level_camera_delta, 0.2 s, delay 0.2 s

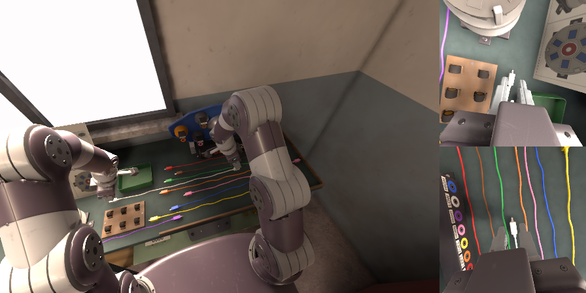R 77 634 460, 32 94 9, 31 -1 -95, 25. L -429 624 301, -36 93 -2, -31 -10 95, 20. Base. Camera 684, 0 75 66, 100 0 0

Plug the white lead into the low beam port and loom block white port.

R500508500501501500500 L503507496508502502500 B500500500
